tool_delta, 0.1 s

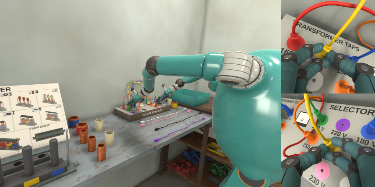R 153 330 1278, -73 68 3, 31 29 90, 0, tips 0 -7 143, 12 12 147, -12 -5 142. L -56 334 1156, -50 67 55, 53 -26 81, 0, tips 0 4 143, 12 -14 147, -12 3 142. Base. Camera 411, 1 21 98, 100 -5 0

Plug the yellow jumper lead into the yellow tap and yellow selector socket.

R497501503500500500500t500529480i500467481m500484488 L496498504500500500500t500472479i500532483m500515490
